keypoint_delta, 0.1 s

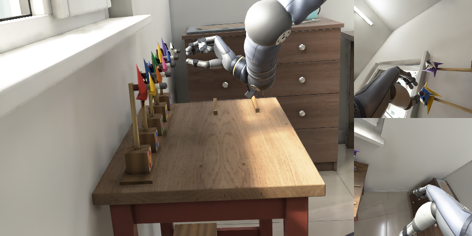R 377 -26 1610, 0 100 0, -76 0 65, 96, tips 15 -12 123, 21 106 124, 4 106 125, -13 107 122, -28 104 102. L 24 195 1269, -100 0 9, -7 67 -74, 21, tips 15 -29 125, 24 -65 126, 7 -64 125, -10 -40 66, -21 -39 59. Base. Camera 393, -2 29 96, 100 8 0

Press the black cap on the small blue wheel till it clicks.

Rt500500500 L518500498500503497501497504t500500500i500500500m500500500l500500500 B500500500
